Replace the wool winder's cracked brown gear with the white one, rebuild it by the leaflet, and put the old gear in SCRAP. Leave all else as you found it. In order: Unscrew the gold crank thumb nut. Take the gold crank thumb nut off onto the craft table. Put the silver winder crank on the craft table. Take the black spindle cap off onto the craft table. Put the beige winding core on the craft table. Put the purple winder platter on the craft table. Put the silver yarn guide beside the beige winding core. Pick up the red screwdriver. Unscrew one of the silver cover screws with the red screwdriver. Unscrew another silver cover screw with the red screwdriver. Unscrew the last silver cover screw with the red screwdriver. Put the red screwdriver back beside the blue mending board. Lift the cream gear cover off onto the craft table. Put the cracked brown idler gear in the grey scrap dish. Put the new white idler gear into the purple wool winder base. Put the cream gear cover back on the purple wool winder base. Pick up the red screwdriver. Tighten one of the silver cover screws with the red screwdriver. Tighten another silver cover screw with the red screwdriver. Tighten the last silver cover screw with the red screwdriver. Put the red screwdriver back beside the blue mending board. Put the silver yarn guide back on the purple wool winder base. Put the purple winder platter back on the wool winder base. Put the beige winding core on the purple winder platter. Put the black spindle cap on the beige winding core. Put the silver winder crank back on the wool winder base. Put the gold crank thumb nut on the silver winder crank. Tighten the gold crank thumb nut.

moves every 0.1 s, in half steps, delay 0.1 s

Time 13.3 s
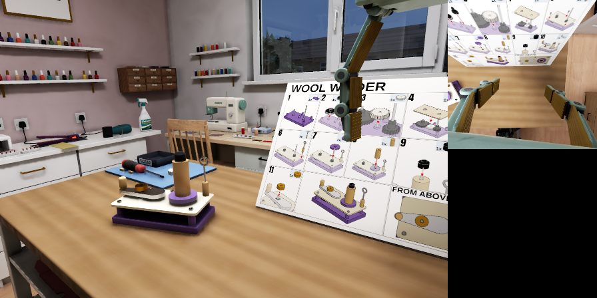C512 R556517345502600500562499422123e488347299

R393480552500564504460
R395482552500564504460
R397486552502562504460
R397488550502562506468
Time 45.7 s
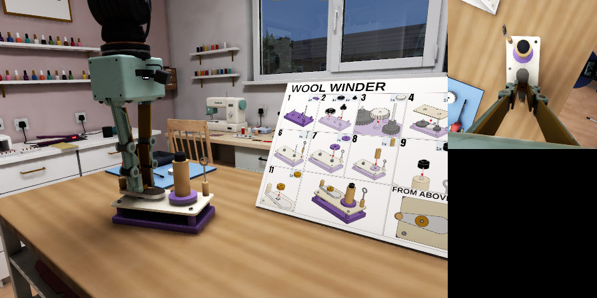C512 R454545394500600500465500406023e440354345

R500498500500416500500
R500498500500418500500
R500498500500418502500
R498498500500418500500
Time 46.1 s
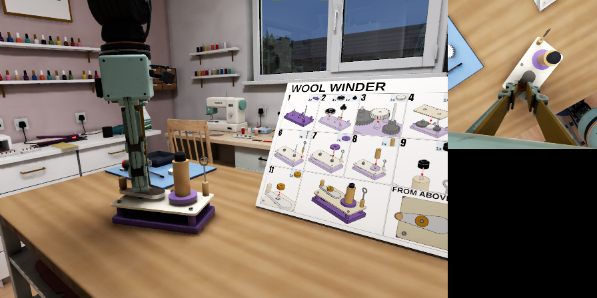C512 R454545394500600500525500403023e440354345

R498498500500418498500
R498498500500418498500
R500498500498418502500
R500498498498420502500
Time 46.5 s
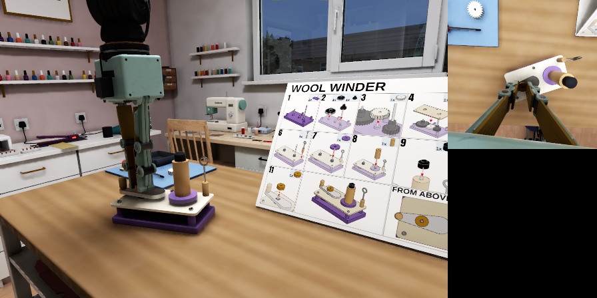C512 R454545394500600500576500435023e440354345

R500498498500420500500
R500498498502416500500
R498498498500414500500
R500498498500416500500
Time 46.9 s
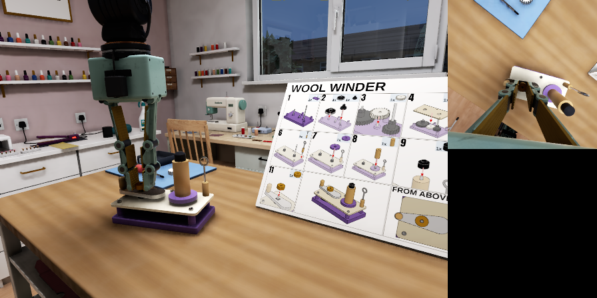C512 R454545394500600500599500490023e441354345

R500500498500416500500
R500500498500418500500
R500500498498418498500
R500500498500418500500
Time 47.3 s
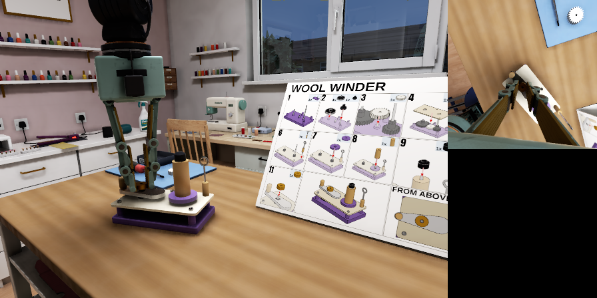C512 R454545394500600500587500549023e441354344

R500500498500418500500
R500500498500418500500
R500500500498418498500
R500498498500418500500
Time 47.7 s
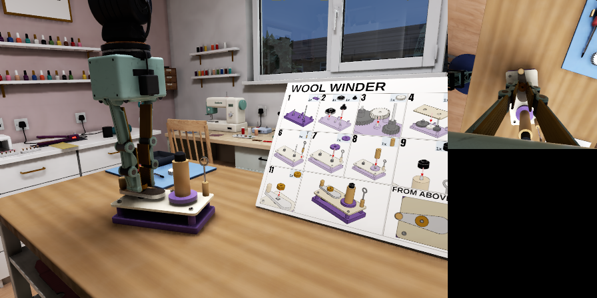C512 R454545394500600500544500590023e441354345

R500500500500418500500
R500500500500416500500
R500500500500416500500
R500500500500418502500
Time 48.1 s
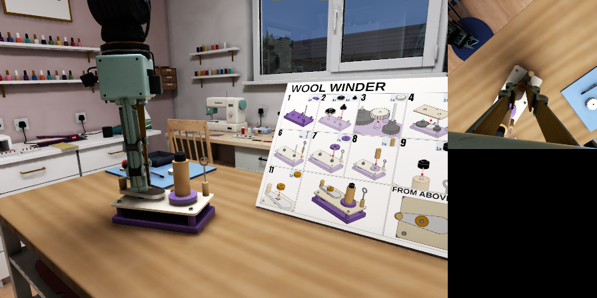C512 R454545394500600500484500599023e440354345

R500500500500418498500
R500500500502418498500
R500500500500418502500
R500498500498420502500
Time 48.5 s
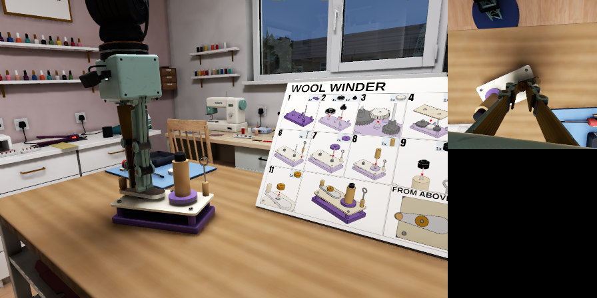C512 R454545394501600500431500572023e440354345

R500500500500438500500
R500500500502468498500
hold
hold
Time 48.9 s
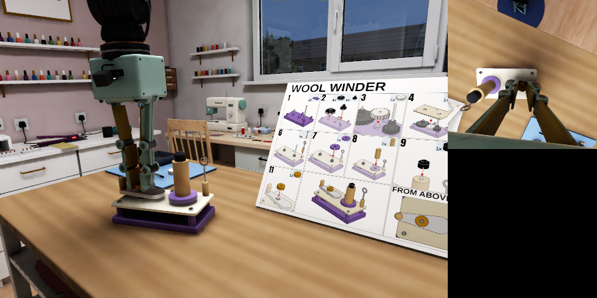C512 R454545394500600500409500542023e440354345

R500500500500500500510
R500500500500500500507
hold
hold
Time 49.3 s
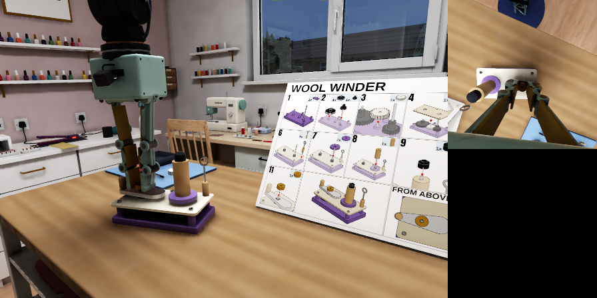C512 R454545394500600500409500542030e440354345

R500500500500506500500
R500500500500536500500
R500500500500566500500
R500500500500582500500
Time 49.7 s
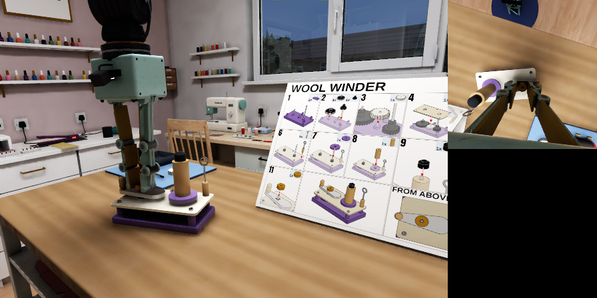C512 R454545394500600500418500557030e440354345

R500500500500584500500
R500500500500584500500
R500500500500584500500
R500498500500584500500
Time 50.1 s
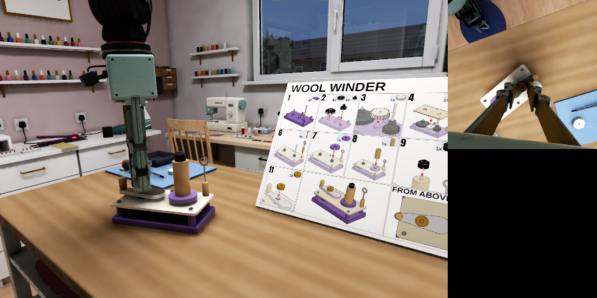C512 R454545394500600500467500594030e441354345

R500498500500584500500
R500500500500584500500
R500502500500584498500
R500500500500584498500
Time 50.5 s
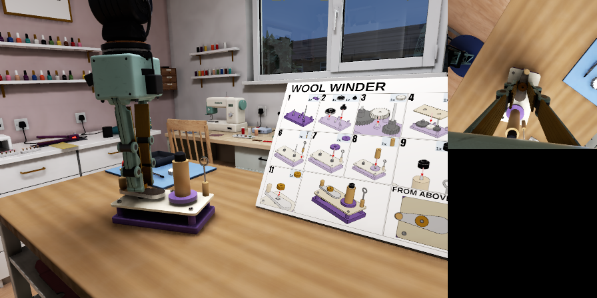C512 R454545394500600500528500596030e441354344

R498500500500584500500
R500500500500584500500
R500500500500582500500
R500500500500582500500
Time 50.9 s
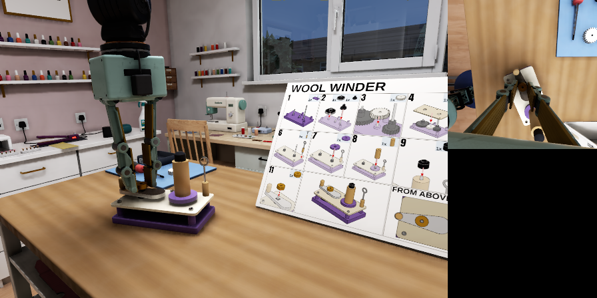C512 R454545394500600500579500561030e440354345

R500500500500584500500
R500500500500584500500
R500500500500584500500
R500500500500584500500
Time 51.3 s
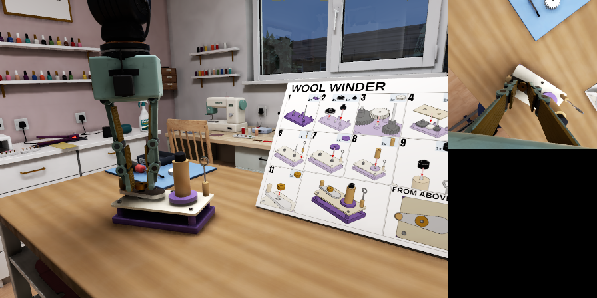C512 R454545394500600500600500504030e440354345

R500500500500584500500
R500500500500584500500
R500500500500584500500
R500500500500584500500
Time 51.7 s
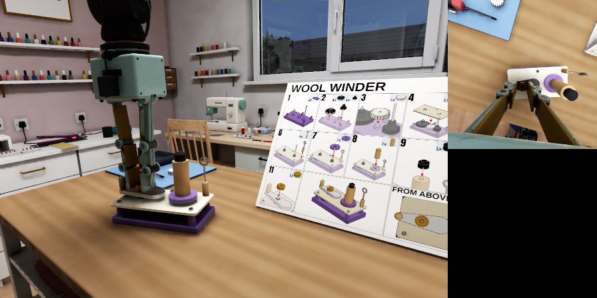C512 R454545394500600500583500445030e440354345

R500500500500582500500
R500500500500580500500
R500500500500556500500
R500500500500524500470
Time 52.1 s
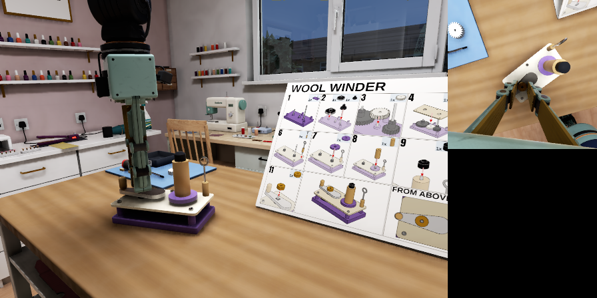C512 R454545394500600500538500407030e440354345

hold
hold
hold
hold
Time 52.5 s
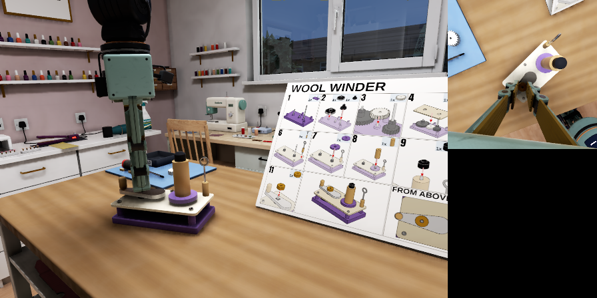C512 R454545394500600499534499406023e440354345

hold
R500500500500498500500
R500500500500472500500
R500500500500440500500
R500500500500422500500
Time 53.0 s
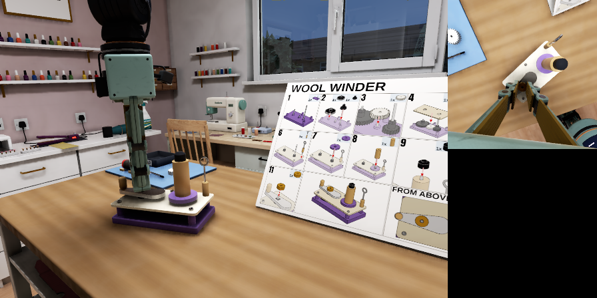C512 R454545394500600500541499409023e440354345

R500500500500418502500
R500500500500418502500
R500500500500418500500
R500500500502416498500
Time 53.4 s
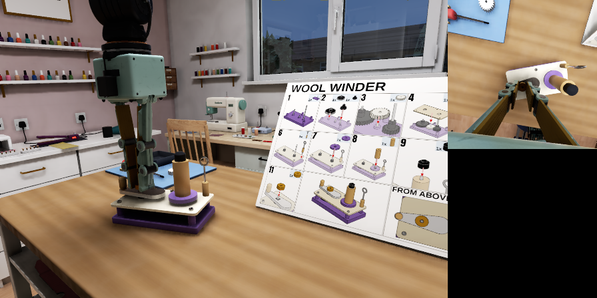C512 R454545394499600499585500447023e441354345

R500500500500418500500
R500500500500418500500
R500500500500418500500
R500500500500418500500
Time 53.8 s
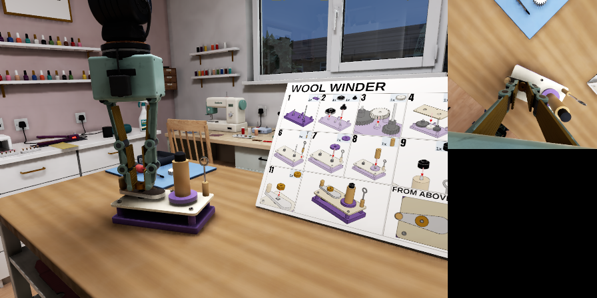C512 R454545394500600500600500505023e440354345

R500500500500418500500
R500500500500418500500
R500500500500418502500
R500500500500418500500
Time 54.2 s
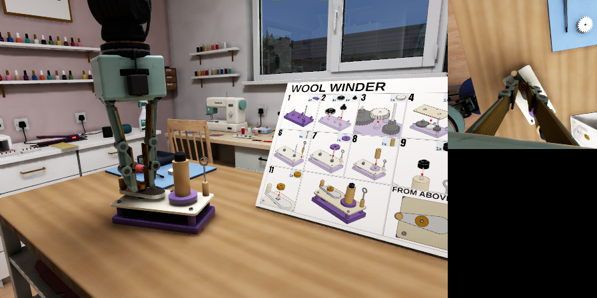C512 R454545394500600500579500561023e441354344

R500500500500416498500
R500500500500416500500
R498500500500418500500
R500500500500418500500
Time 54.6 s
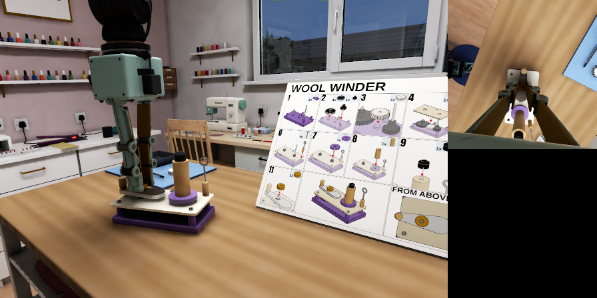C512 R454545394500600500529500596023e441354345

R500500500500418500500
R500500500500418502500
R498500500500418500500
R500500500500418500500
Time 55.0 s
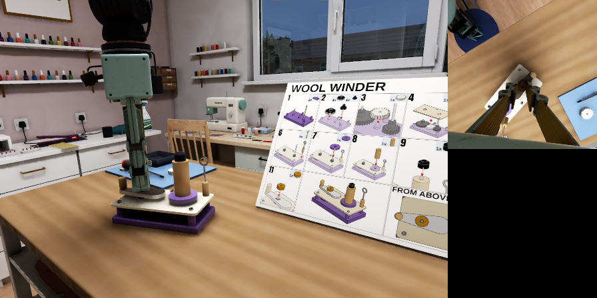C512 R454545394500600500469500595023e441354344

R500498500500434500500
R500496500500466500500
R500496500500490500500
R500498500
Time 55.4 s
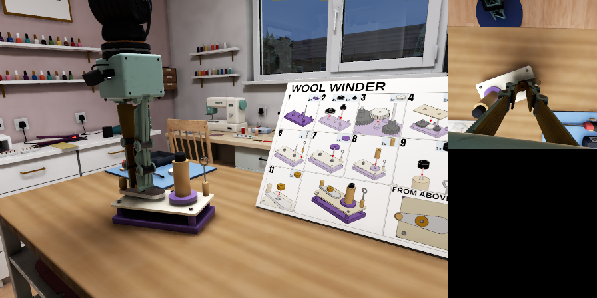C512 R454545394500600500430500572023e440354344

hold
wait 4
R500502500
hold
hold
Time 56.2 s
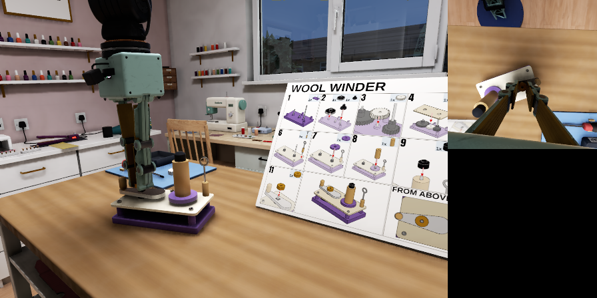C512 R454545394500600500430500571023e440354344

hold
R500484500
R496472506500502500500
R486468531500514500500
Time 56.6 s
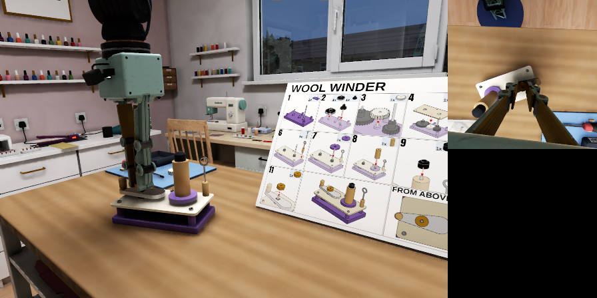C512 R454544394500600500430500571023e440353343

R474482564500526500500
R461510590498536500500
R456538605500542500500
R458566601502540500500
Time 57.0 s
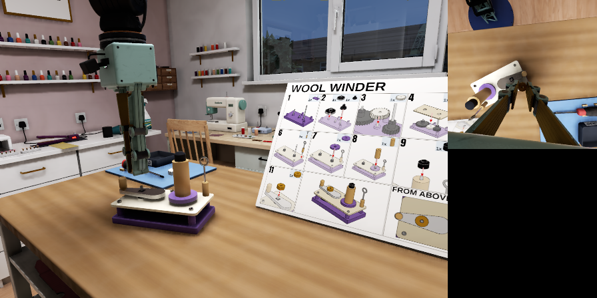C512 R449540405500600499443501582023e436355346

R465576582504534500500
R475574554508522502500
R488564529508512502500
R496542508
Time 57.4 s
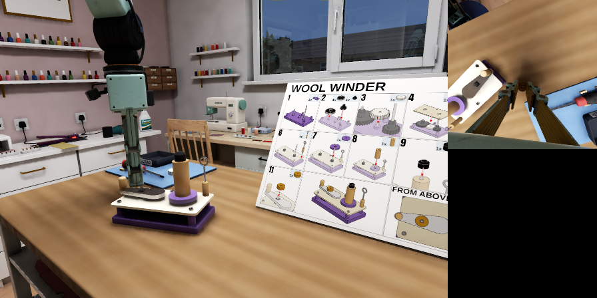C512 R441555423501600497465503594023e432370364

R500526500
hold
hold
hold
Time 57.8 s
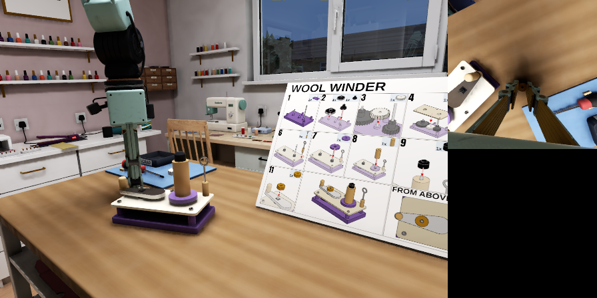C512 R441561424500600500467500594023e432373367

hold
hold
hold
hold
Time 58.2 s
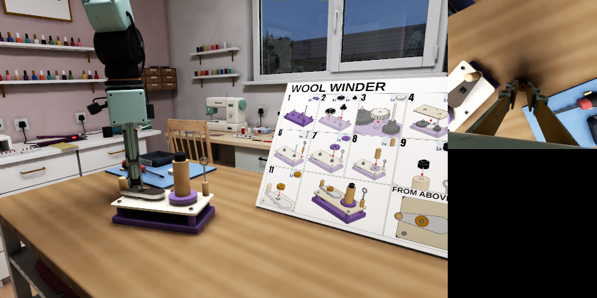C512 R441561424500600500467500594023e432373367

R500504500500500500510
hold
hold
hold
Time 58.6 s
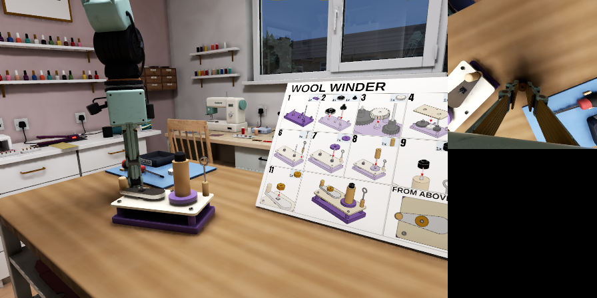C512 R441561424500600500467500594024e432373367

hold
hold
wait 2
R500476498500500500513
R502448494500504500500
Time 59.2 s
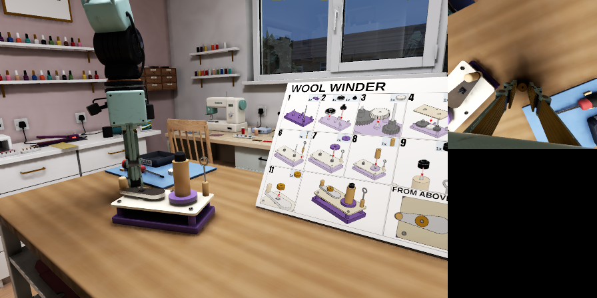C512 R441561424500600500467500594033e432373367

R509414475500516500500
R515400455498528500500
R524404426498546500500
R531422406498558500500
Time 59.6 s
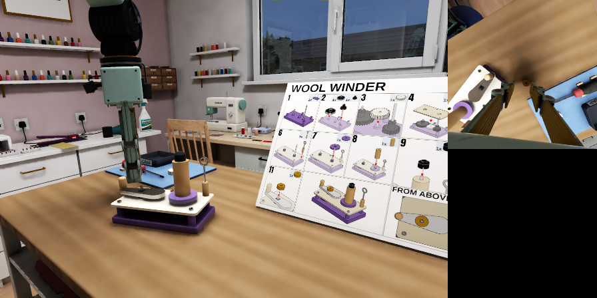C512 R443545419500600501477499597046e432362355

R532456400498560500500
R529482410496556500500
R520510437496540500500
R512522463494522500500
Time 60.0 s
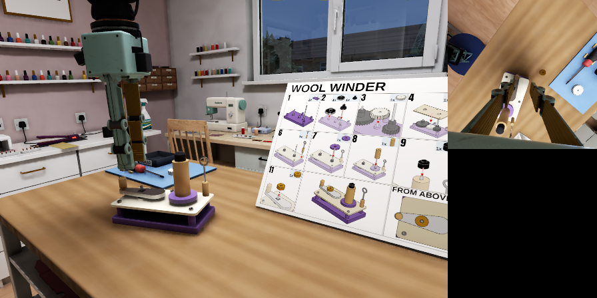C512 R449534400500600502519498598046e435349338

R505518484494510500500
hold
hold
hold
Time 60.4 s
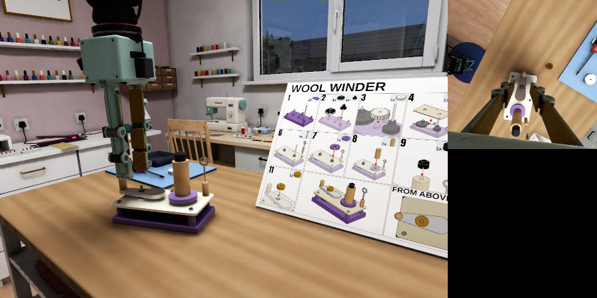C512 R450537395500600500529500596046e437349339

hold
hold
hold
R500520500500502500500
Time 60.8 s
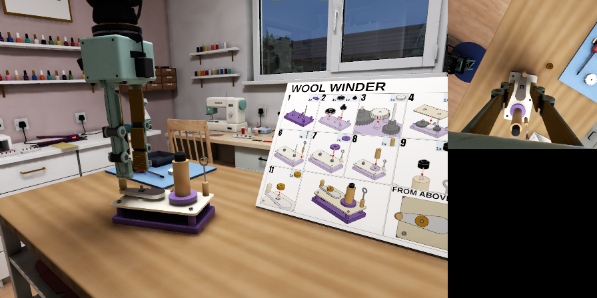C512 R450537395500600500529500596046e437350339

R500538502500504500500
R500550502500504500500
R500544500
R500532498
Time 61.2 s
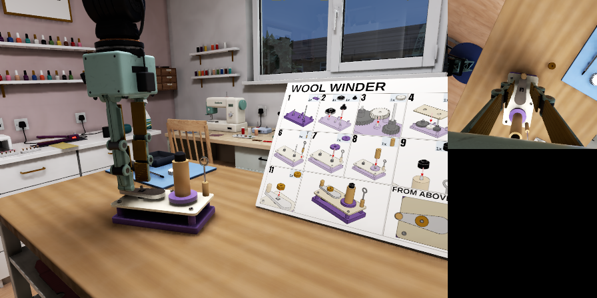C512 R450545395500600499531501595046e438354344

R500518500
R500506500
hold
hold
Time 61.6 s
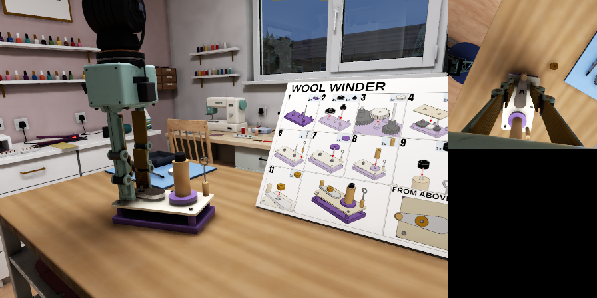C512 R450549395500600500531500595046e439357348

R500500500502500500460
R500500500500500500460
R500500500500500500460
R500500500500500500461
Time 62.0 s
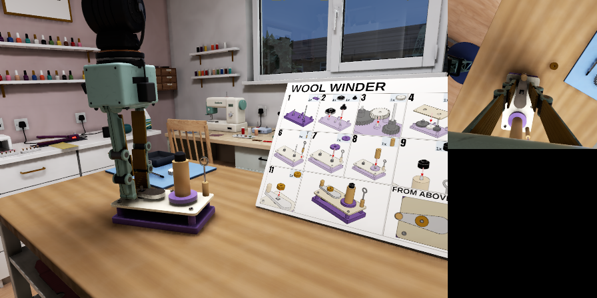C512 R450549395500600500531500595032e439356348

hold
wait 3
R500488500
R498474500
R494462500
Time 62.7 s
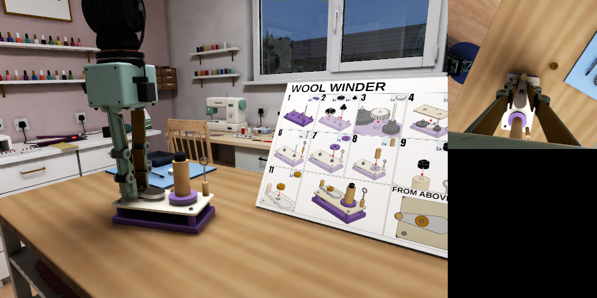C512 R450548395500600500531500595030e439356347

R482462503
R450470509
R419484515
R397510520
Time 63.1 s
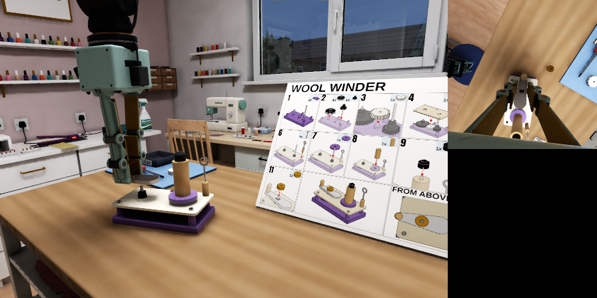C512 R446540395500600500531500595030e434351342

R393534520
R411564517
R436580510
R466576506
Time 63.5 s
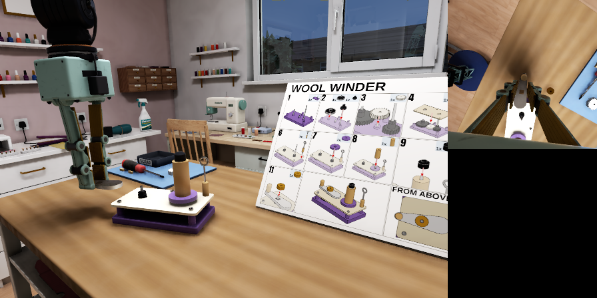C512 R425547399502600499531500595030e420356350

R486560503
R500536500
R502522500
R502508498
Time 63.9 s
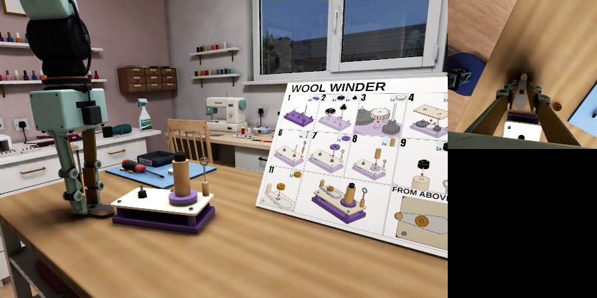C512 R420560400500600499531500595030e418364360

hold
R500500500
hold
hold
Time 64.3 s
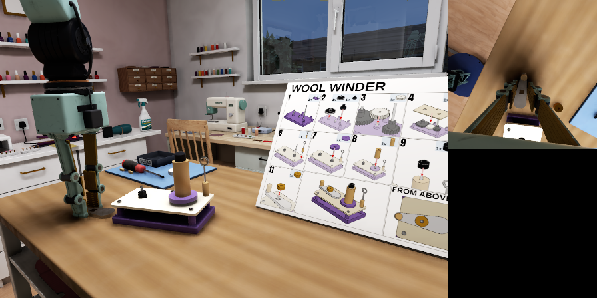C512 R420561400500600500531500595030e419365361

hold
hold
R500500500500500500516
hold
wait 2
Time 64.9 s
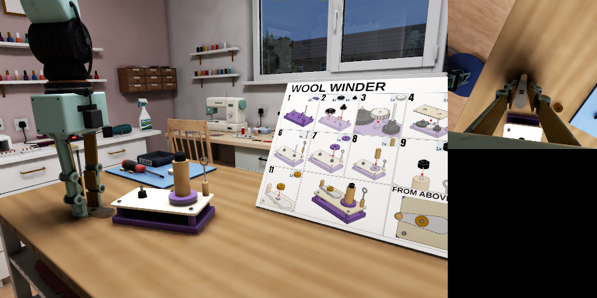C512 R420561400500600500531500595038e419365361

R500502500
hold
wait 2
R512482495500504500490
R528460492500512500500
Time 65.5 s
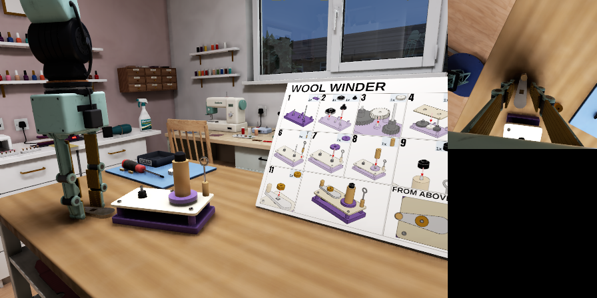C512 R421561400500600500531500595046e419365361

R553434487500522500500
R575422482500530500500
R591416477498536500500
R597414476498538500500
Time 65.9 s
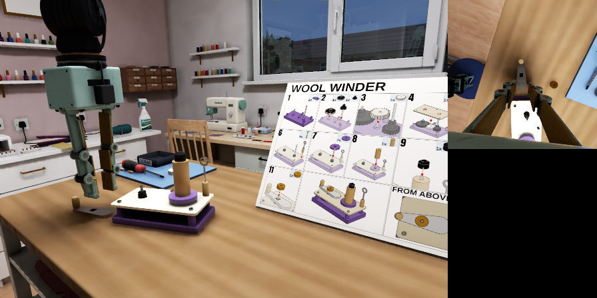C512 R433546397500600501547499588036e425356350

R601420478498540498500
R605422474498542498500
R607426474498542498500
R607432474496542498500
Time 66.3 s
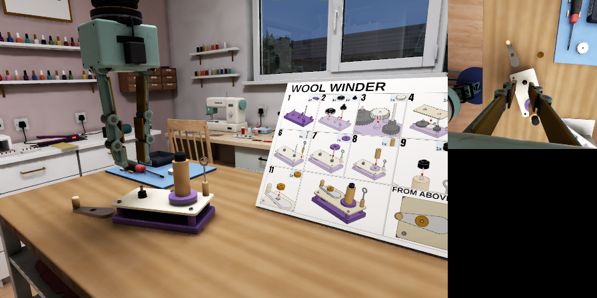C512 R454529392499600501571500570036e437345333

R601448474496540496500
R589468479496536496500
R563496486498524496500
R536516494498514496500
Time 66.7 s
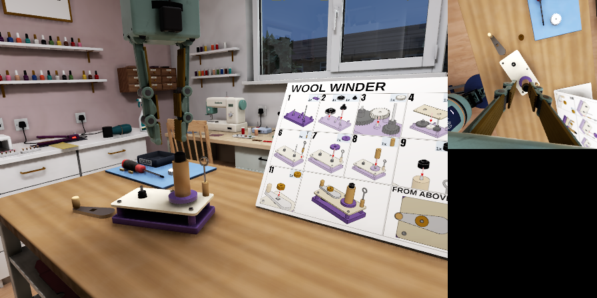C512 R474519387498600501588501548036e446341321

R514518497
hold
hold
hold
